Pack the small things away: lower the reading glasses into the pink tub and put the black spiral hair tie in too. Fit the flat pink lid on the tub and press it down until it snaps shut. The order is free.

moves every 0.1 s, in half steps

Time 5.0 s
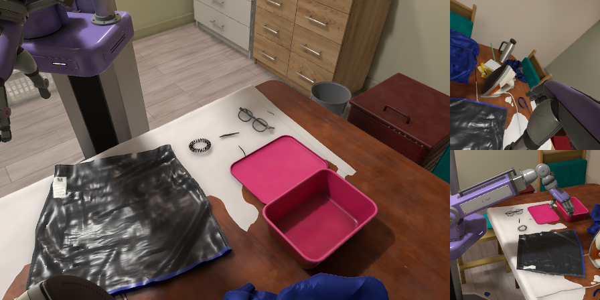C543 R419580357500600500483500401093t515490622i521603619m504605623r487605619l472601598e408538405

R498498502
hold
Ri501500500r500493502l500498501
Ri502500500m501500500r500464501l501481507
Rm502500500r501442485l504457503
Rm502500500r503441464l509441481
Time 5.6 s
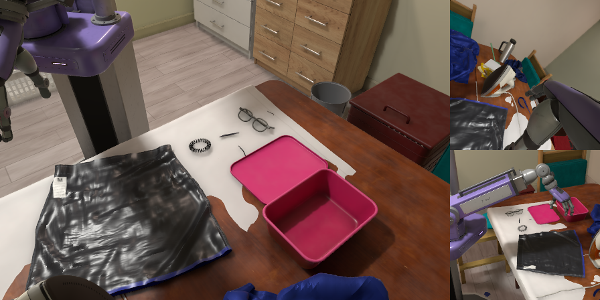C543 R419580357500600500483500401093t515490622i523603619m505605623r487568620l473580605e408538405

Ri501500500r504464463l509454467
Rr503486474
Rl503494489
Rr500499495l502498495
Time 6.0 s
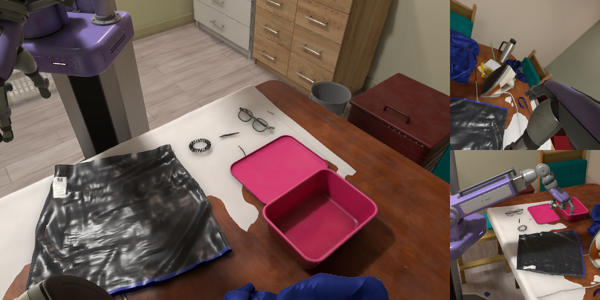C543 R419580357500600500483500401093t515490622i524603619m506605623r491532581l481534574e408538405

R513516517t500504500i500497501m500496500r500499497l501499497
R536544542500498500500t500507500i500494502m500493500
R557564553500496500500t500510500i500491503m500490500
R572568546500496500500t500510500i500492502m500489500r500500499
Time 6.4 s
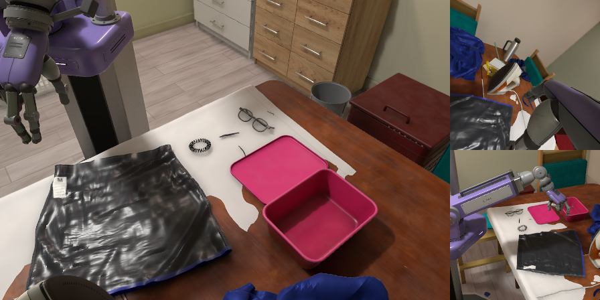C543 R426588363500600500484500401085t515497622i524597621m506598623r491531579l482532571e413545411

R580570540500496498500t500511500i500492502m500489500
R580570544500496498500t500511500i500491501m500489500
R578568550500496498500t500510500i500490501m500490500
R575568556500496500500t500507500i500489500m500490500
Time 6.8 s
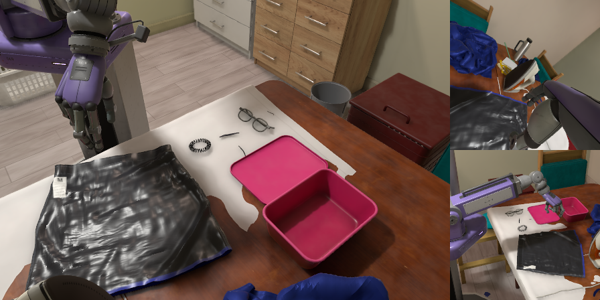C543 R443603372500600500487499401059t515511622i524586623m506584623r491531578l482532571e426557419

R573568560502496500500t500506500i500489500m500489500
R567568563502496498500t500505500i500490500m500489500
R563568569500494498500t500506500i500495500m500495500
R560568573t500507500i500495500m500497500
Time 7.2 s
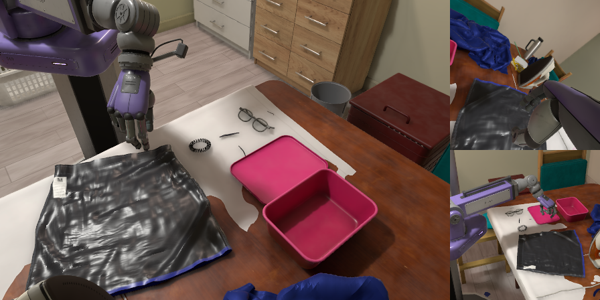C543 R458617386500600499490499400040t515518622i524573623m506572623r491531578l482532571e437568429

R556568575502496498500t500507500
R550568577502496498500t500500499i500495499m500496499r500500499l501500499
R544568580502496500500t500500499i500499500m500499500l501500500
R538568582502496500500
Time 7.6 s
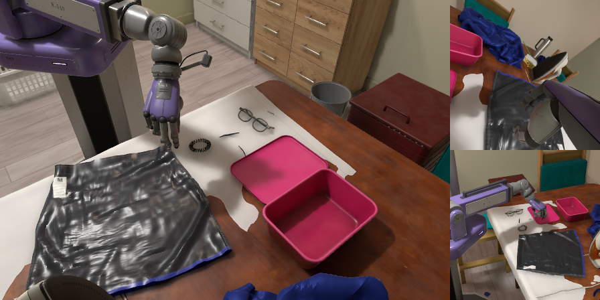C543 R469632402500600499493499400032t515522622i524569623m506569623r492531578l482532570e445580442

R534568584502496498500t500506499i500499500m500499499l501500500
R528568583500496498500t500501501i500501500m500501500
R526570581500496500500t500500501i499500500m501500500
R528570577502496500500t500503500i500498500m500498500r500499499l500500499
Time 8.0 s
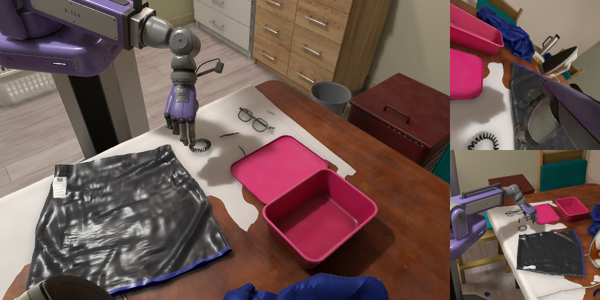C543 R476647419500600499495499400031t515524622i524570623m506569623r492531578l482532570e450592456

R523550555t500501500i500501500m500501500r499500500l500500501
R511522527502498500500i500501500l500500501
hold
hold
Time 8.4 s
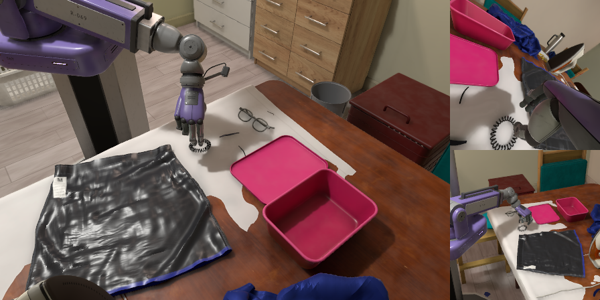C543 R479654427500600500497500400030t515525622i523570623m506570623r491531578l481532571e453597461

hold
Rr501500500
hold
R498496498
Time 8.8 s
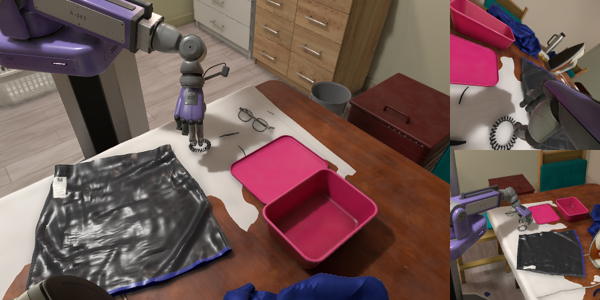C543 R479654426500600500497500400030t515525622i523570623m506570623r492532579l481532571e453597461

hold
hold
R498504500
R498528498
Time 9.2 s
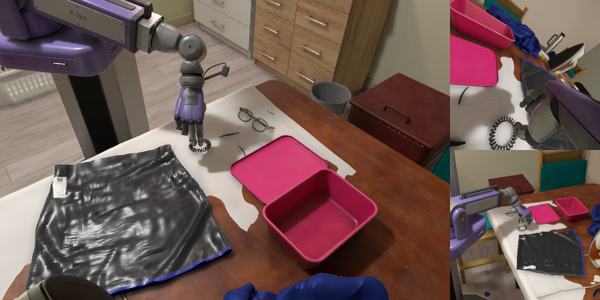C543 R479654426500600500497500400030t515525622i523570623m506570623r492532579l482532571e453597461

R498554496
R498556496
R498544496
R498532498
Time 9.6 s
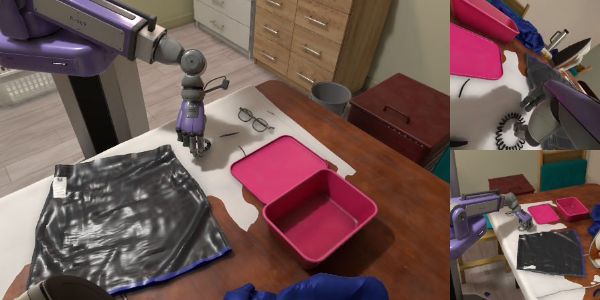C543 R479664425500600500497500400030t515525622i523570623m506570623r492532579l482532571e453606460

R498526500
R498514500
hold
hold
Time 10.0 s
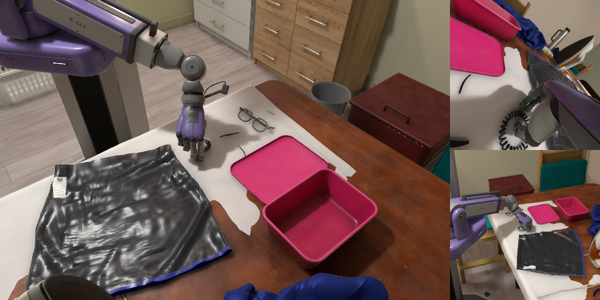C543 R479667425500600500497500400030t515525622i523570623m506570622r492532579l482532571e454608460

hold
R498500500
R498496500t500501500i500499500m500499500
R498496500t500504500i500495500m500496500
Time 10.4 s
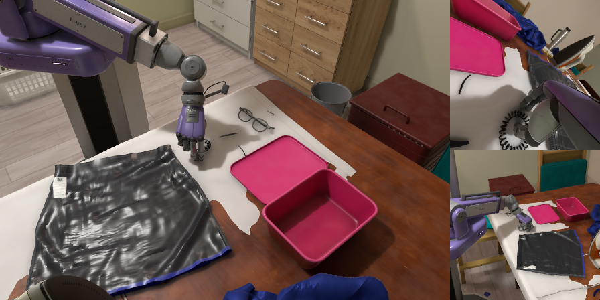C543 R479667425500600500497500400030t515525622i523570623m506570623r492532579l482532571e454608460

hold
Rt500504500i500495500m500496500
Rt500504500i500495499m500496500
Ri500495499m500496500
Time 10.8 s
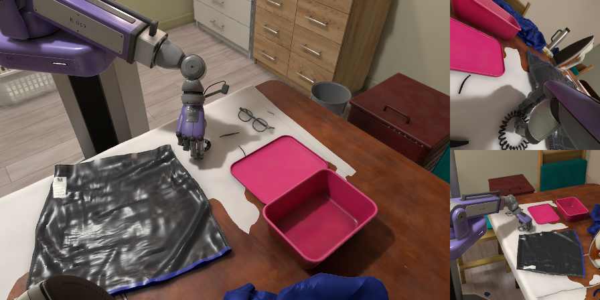C543 R479667425500600500497500400019t515530622i523563623m506565623r492532579l482532571e453608460

Rt500504500i500496499m500496500
Rt500504500i500499500m500496500
Rt500504500m500496500
Rt499504500m500496500
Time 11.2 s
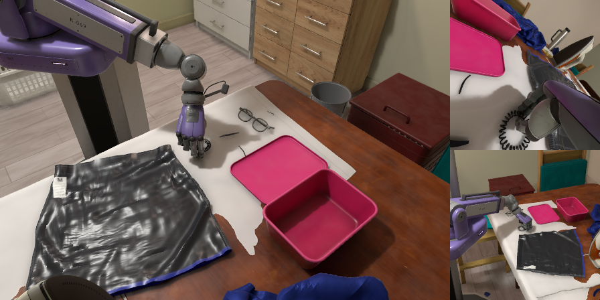C543 R479667425500600500497500400011t516534622i523560622m506560623r492532579l482532571e453608460

Rt499502500i500499500m500496500
Rt500499500m500496500
Rm500501500
R498498500i500498500
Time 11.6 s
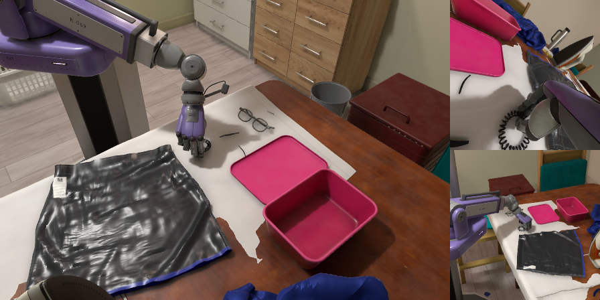C543 R479667425500600500497500400010t515533622i523559622m506557623r492532579l482532571e453608460

Ri500496499
hold
Ri500497499
Ri500497499
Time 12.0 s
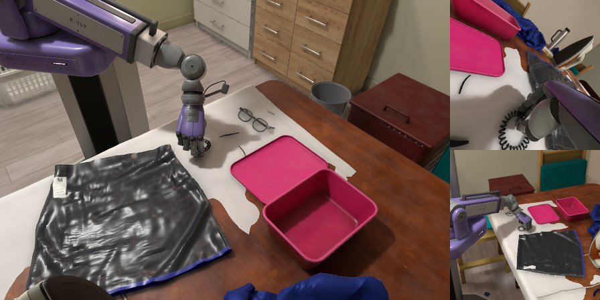C543 R479667425500600500497500400009t515533622i524556621m506559623r492532579l482532571e453608460

Rt500504499i500501500m500498499r500500499
Rt501509497i499499500m500496498r500499497l501500498
Rt501513495i499497499m500494497r500499496l502499496
Rt501512496m500495498r500499496
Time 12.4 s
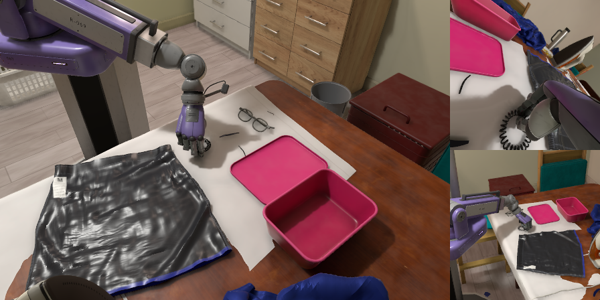C543 R479667425500600500497500400005t515537621i523557622m506557622r492531576l482532569e453608460

R498494500r500499496l502499496
R500468498i499496499r500499496l502499496
R504442496500498498500r500499496l501499496
R525436483498490498500r500499496l501499496
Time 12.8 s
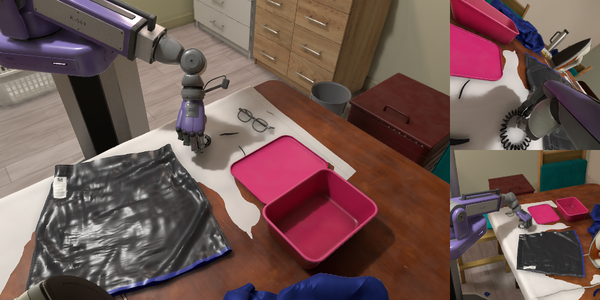C543 R480661425500600500497500400005t515537621i523557622m507558622r492530572l484530563e453603460

R550444470494480498500m499495498r500499496
R572452456492470496500r500499496l501500498
R583456450492466496500r500499496l500501498
R587460446492466494500
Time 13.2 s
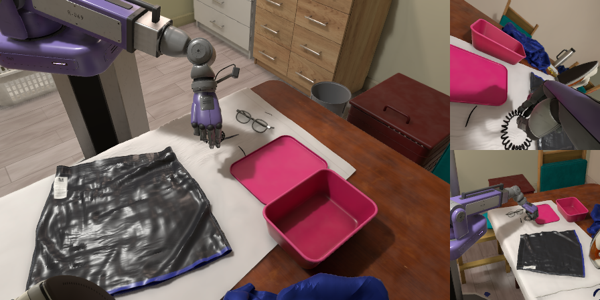C543 R493650417502600496516496401005t515537621i523556622m506557622r492528568l484530559e460596454

R587462446490464494500t502511496i499495499m500494498r500500496l500501499
R589464444490464494500
R589470444490466494500l500501499
R591476442492466494500
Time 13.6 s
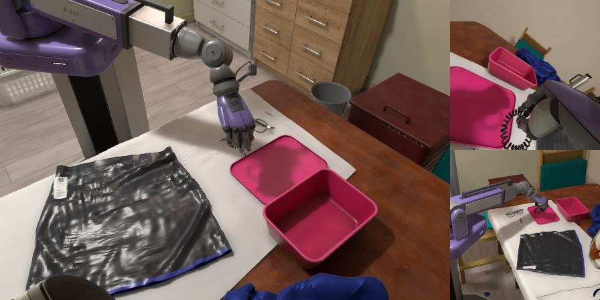C543 R512643406507599491540489409004t515537621i523556622m506557623r492528565l483531557e471592443

R591482444492466494500r499500497
R591488442492466494500
R593494443492468494500
R593498443492470494500
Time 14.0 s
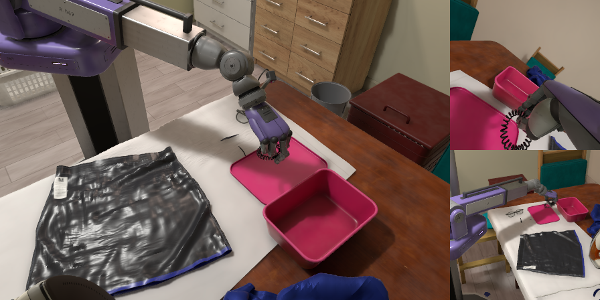C543 R532641394512599488560484422004t515537621i523556622m506557623r492528564l483531557e483592430

R593500443492470494500
R593502443492468494500
R593504441492468492500
R595504441492468492500
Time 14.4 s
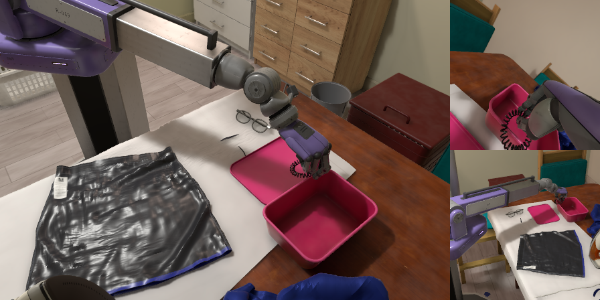C543 R552641382518597487575478438004t515537621i523556622m506557623r492528564l483531557e497595415

R589502444492472494500
R554500465494482496500
R519500487
R500500500
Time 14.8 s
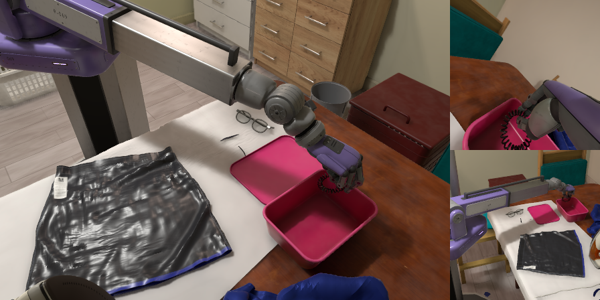C543 R564642374522596486582473449004t515537621i523556622m506557623r492528564l483531557e506597405

hold
hold
hold
R498498502
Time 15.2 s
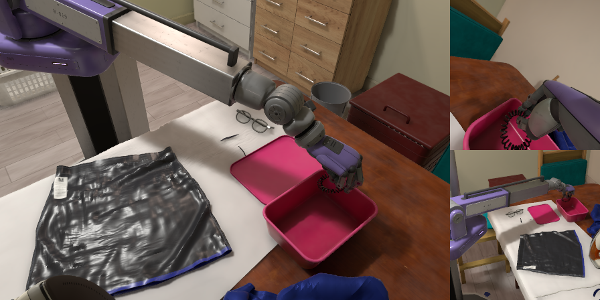C543 R564642374523596486582473449004t515537621i523556622m506557623r492528564l483531557e506597405

hold
hold
hold
R500538502
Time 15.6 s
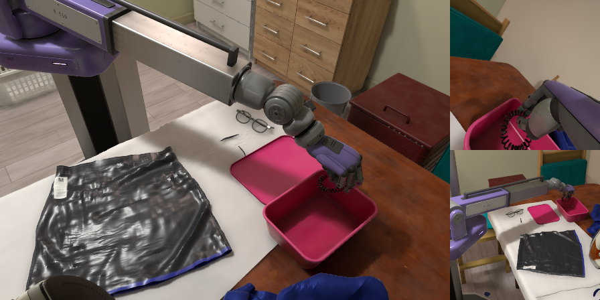C543 R564642374523596486582473449004t515537621i523556622m506557623r492528564l483531557e506597405

R500576502500500498500
R498592502
R498580500
R498564500
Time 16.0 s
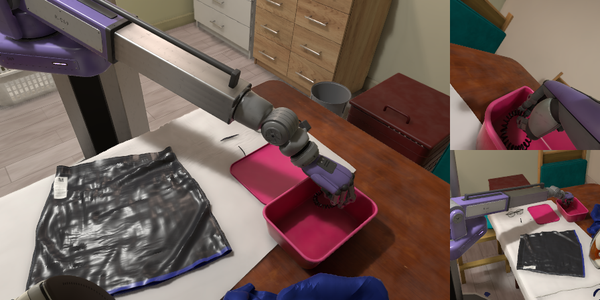C543 R564659374524596486582472449004t515537621i523556622m506557623r492528564l483531557e506612405

R498544500t501508497i500497499m500496498r500500499
R498520500t500503499i500499499m500499499
Rt500499500i500501500m500501500r499500500
R498498502r499500500
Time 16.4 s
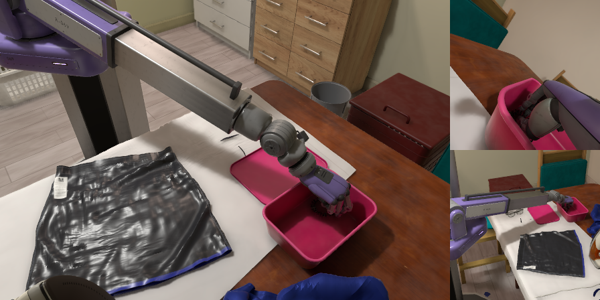C543 R564665374524596486582472449006t515537621i523557622m507558623r492528564l483531557e506617405

Rt500499500r500500499
Rt500499500i500501500m500501500r500500499
Rt500497500i500503501m500503500
Rt500493500i500508501m500507500r500500503l500499504
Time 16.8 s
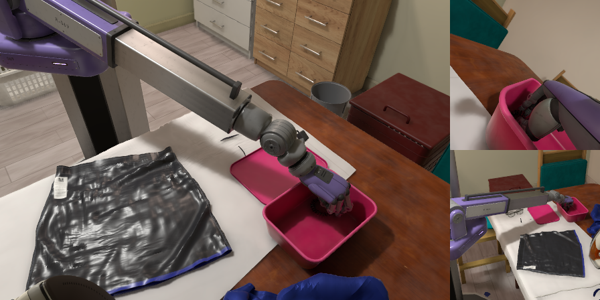C543 R564665374523596486582473449010t515535621i523559622m507560623r492528564l483531557e506617405

Rt500495500r500499505l500500504
Rr500502508l500501509
Rr500501506l500501505
Rt500499501l500500506
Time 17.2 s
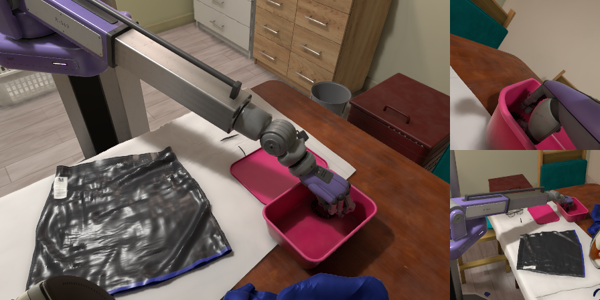C543 R564665374523596486582472449021t515530621i523566623m507566623r492529572l482531564e506617405

Rr500501503l500500505
Rr500501503
Rt500499500
Rt500498500r499501502l500501502
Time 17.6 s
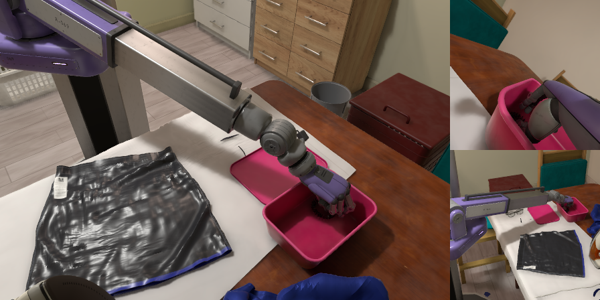C543 R564665374523596486582473449021t515530622i523566623m507566623r492530576l482531569e506617405

Rl500501502
R498492500t501498500
R498456500
R498416500
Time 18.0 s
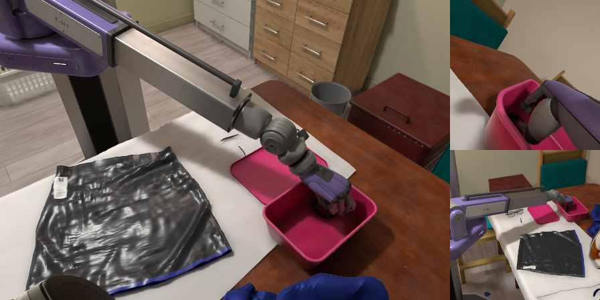C543 R564662374524596486582472449022t515528622i523566623m507566623r491531578l482532570e506615405

R496394502500498500500t500501500
R494400510500496502500t500499500i500502500m500502500
R482428533500486504500t500496500i500506500m500505500
R469462563500476506500t500492500i501509500m500508500
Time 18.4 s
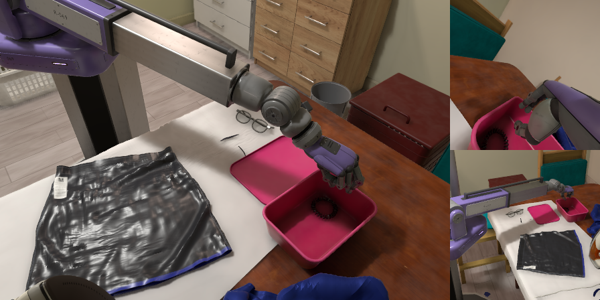C543 R563643377523596487584474453026t515527622i523568624m507568623r491531578l482532570e504598406

R458486582500468506500t500491500i501510499m500509500
R453496592500462508500i500506499
R451500594500460510500
R451502596500462510500
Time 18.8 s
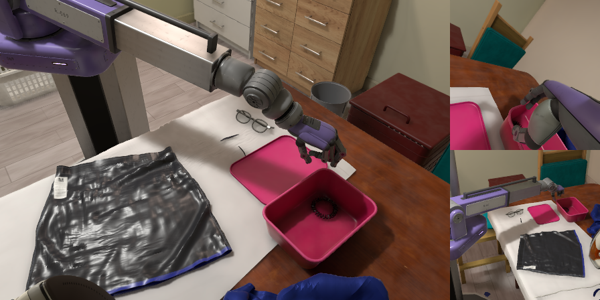C543 R554641395520598491595479475043t515519622i524577623m507577623r491531578l482532570e494594415

R451504596501462510500
R451508594501462510500
R451510594501460510500
R451512594501460510500
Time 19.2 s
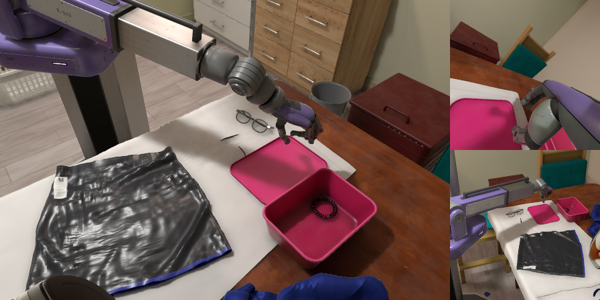C543 R544643415515599495599485502044t515518622i524577623m507577623r491531578l482532570e486593425

R453514594501462510500
R453516594500462510500
R451518594500462510500
R451518594501462510500
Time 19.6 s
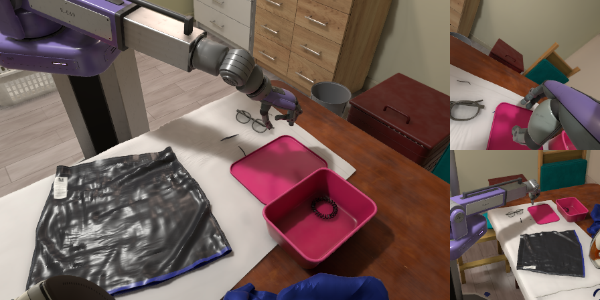C543 R534646435509600498595492529044t515518622i524577623m507577623r491531578l482532570e481594434

R451520596501462510500
R453518594501462510500
R451518596501462510500
R456516588501464510500
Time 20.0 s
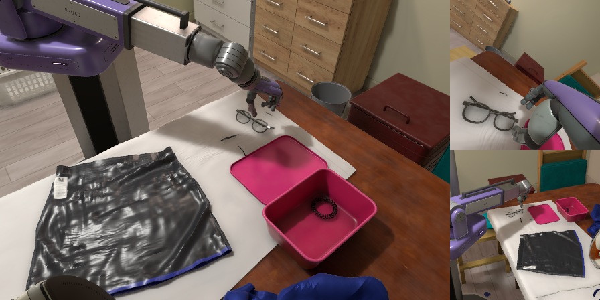C543 R524650454503600499585498553044t515518622i524577623m507577623r491531578l482532570e477596445

R471512557502478508500
R487504521500492504500
hold
hold
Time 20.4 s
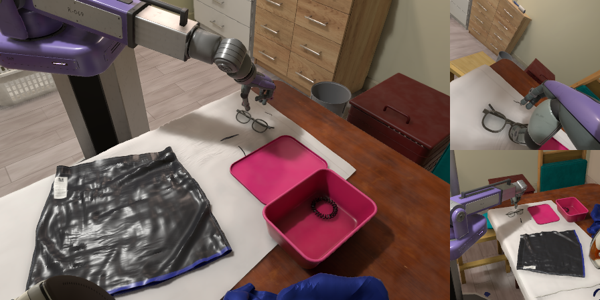C543 R520651462500600499579500561044t515518622i524577623m507577623r491531578l482532570e477596450

R500500498502500500500
hold
R496508500500492500500
R494524500500480500500
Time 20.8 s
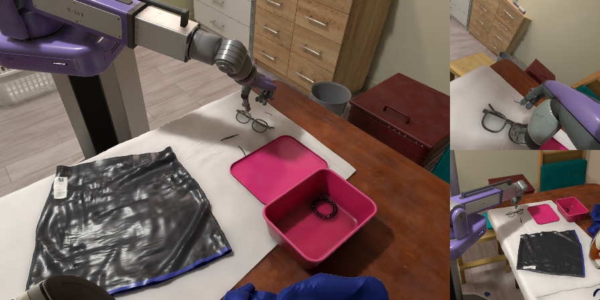C543 R520652462500600500578500563044t515518622i524577623m507577623r491531578l482532570e477597449

R494536498500476500500
R494536498500482500500
R494534498500490500500
R496532500
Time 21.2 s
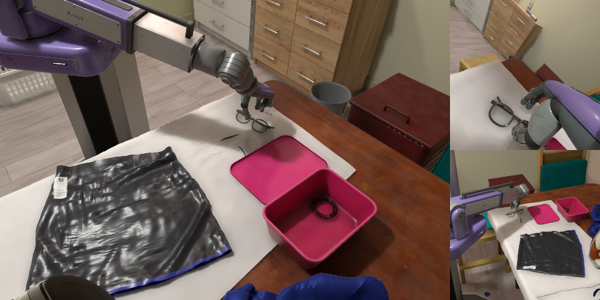C543 R519660461500600500569500572044t515518622i524577623m507577623r491531578l482532570e480604447

R500530500500498500500
R498530500
R498524500t500504500i500497500m500497500
R498510500t500506500i500495500m500495500
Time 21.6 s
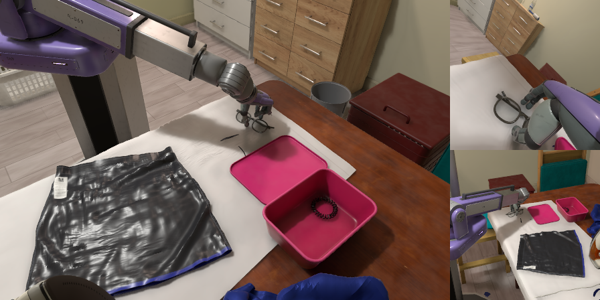C543 R519666461500600500568500573042t515519622i524577623m507576623r491531578l482532570e480609447

Rm500495500
Rt500504500i500496500m500495500
Rt500503500i500496500m500495500
Rt500503500i500496500m500495500
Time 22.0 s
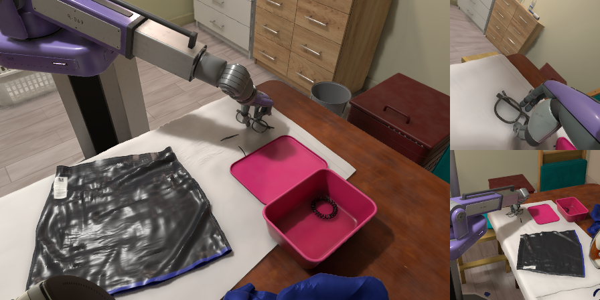C543 R519667462500600500568500573030t516525622i524571623m507569623r491531578l482532570e480609447

Rt499504500i500496500m500495500
Rt499504500i500496500m500495500
Rt500504500i500496500m500495500
Rt500504500i500496500m500495500
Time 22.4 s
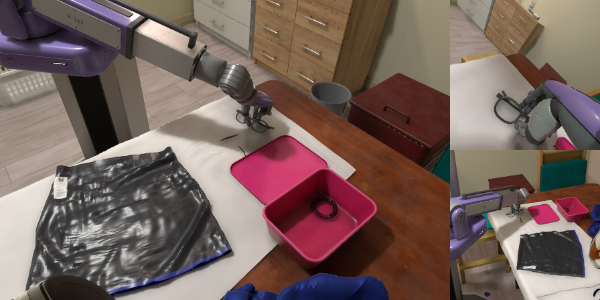C543 R519667462500600500568500573020t515530622i524566623m507563623r491531578l482532570e480609447

Rt500504500i500496500m500495500
Rt500504500i500496500m500495500
Rt500504500i500496499m500495500
Rt500504500i500496499m500495500
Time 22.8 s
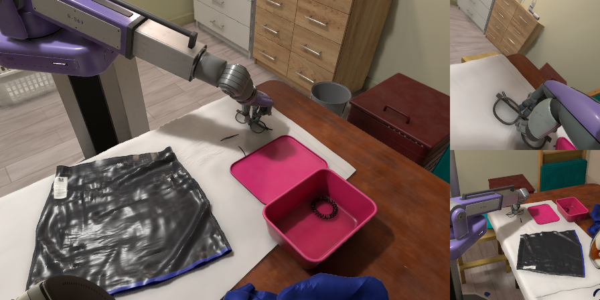C543 R519667462500600500568500573010t515534622i524560622m507557623r491531578l482532570e480609447

Rt500499500m500499500
Rt500499500i500500501
hold
hold
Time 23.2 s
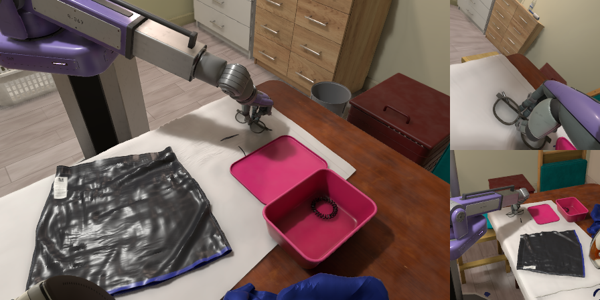C543 R519667462500600500568500573010t515533622i524559622m507557624r491531578l482532570e480609447

Ri500497499
Ri500496499
hold
Ri500502501
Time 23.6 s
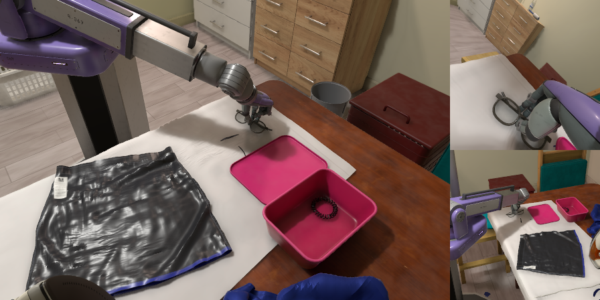C543 R519667462500600500568500573009t515533622i524557622m507557623r491531578l482532570e480609447

Rt500506498i500505501m499497498
Rt501511497i499502501m499494498r500499497l501500498
Rt501513496i499498500m499493497r500499496l502499496
Rt501509497m500494497r500499496
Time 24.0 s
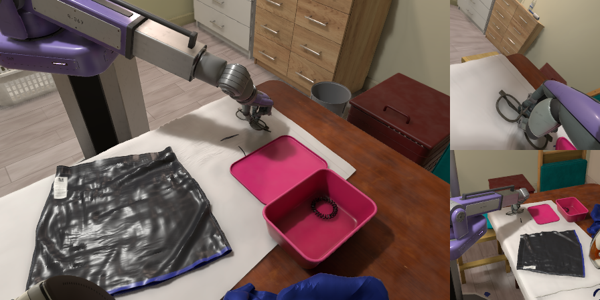C543 R519667462500600500568500573002t516540621i523559622m506554623r491530576l482532568e480609447

R498484498i500496499m500492497r500499496l502500496
R500456498t500507497r500499496l502500496
R503440484500508498500r500499496l501499496
R508442460500522498500t500508497m499493497r500499496l501499496
